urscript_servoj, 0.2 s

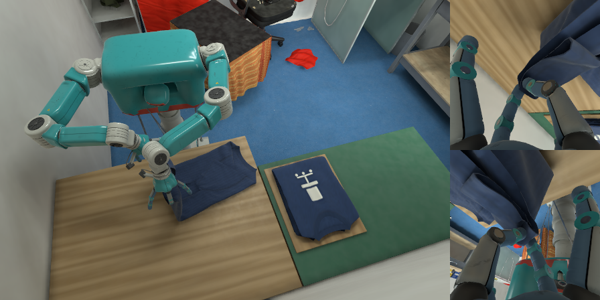R joints 86 43 -63 103 -71 81 61, 392 -40 230, -19 35 -92, -95 -30 9, 0, tips 0 -7 122, 75 0 122, 0 5 126, -75 0 122. L joints 102 20 -80 58 -98 79 -105, 615 14 233, 39 2 -92, -89 -26 -38, 0, tips 0 5 123, 76 0 122, 0 -8 126, -75 0 122. Torso joints 413. Base. Camera 956 158 1132, -50 9 -86, 17 99 0
servoj([1.4946, 0.7460, -1.0925, 1.7901, -1.2329, 1.4079, 1.0641]) # right
rq_move(255) # right
set_thumb([0.000, -0.007, 0.122]) # right
set_index([0.075, 0.000, 0.122]) # right
set_middle([0.000, 0.005, 0.126]) # right
set_ring([-0.075, 0.000, 0.122]) # right
servoj([1.7867, 0.3420, -1.4000, 1.0054, -1.7048, 1.3761, -1.8243]) # left
rq_move(255) # left
set_thumb([0.000, 0.005, 0.123]) # left
set_index([0.076, 0.000, 0.122]) # left
set_middle([0.000, -0.008, 0.126]) # left
set_ring([-0.075, 0.000, 0.122]) # left
set_torso([0.413])
set_base([0.000, 0.000, 0.0000])

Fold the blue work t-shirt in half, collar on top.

servoj([1.5134, 0.6974, -1.1027, 1.7846, -1.2455, 1.3933, 1.1035]) # right
set_thumb([0.000, 0.022, 0.097]) # right
set_middle([0.000, -0.040, 0.074]) # right
servoj([1.7706, 0.4245, -1.4049, 1.1274, -1.7115, 1.3789, -1.7764]) # left
rq_move(254) # left
set_thumb([0.000, -0.028, 0.094]) # left
set_middle([0.000, 0.037, 0.074]) # left
set_ring([-0.075, 0.000, 0.121]) # left
set_base([0.000, 0.000, -0.0001])
